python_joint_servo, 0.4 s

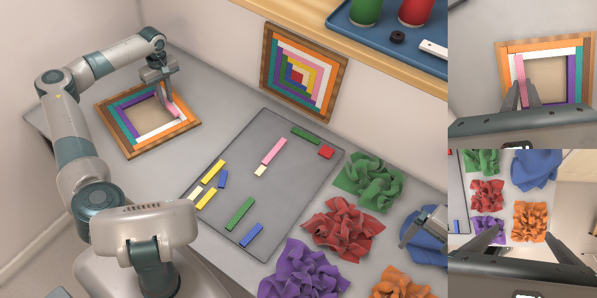R joints 108 58 -86 112 -74 104 -124, 520 -333 282, 0 0 -100, 0 -100 0, 128. L joints 79 75 -84 79 93 -86 -96, 550 628 58, -2 -9 -100, -98 17 0, 21. Torso joints 636. Camera -31 -240 1172, 42 41 -81, 70 -72 -1
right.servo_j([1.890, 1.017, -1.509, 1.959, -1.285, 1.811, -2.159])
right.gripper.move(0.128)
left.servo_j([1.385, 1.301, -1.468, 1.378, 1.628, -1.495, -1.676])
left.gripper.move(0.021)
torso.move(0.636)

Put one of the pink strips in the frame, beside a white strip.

right.servo_j([1.903, 1.012, -1.503, 1.948, -1.272, 1.825, -2.160])
left.servo_j([1.491, 1.294, -1.607, 1.334, 1.658, -1.468, -1.756])
left.gripper.move(0.000)
torso.move(0.627)
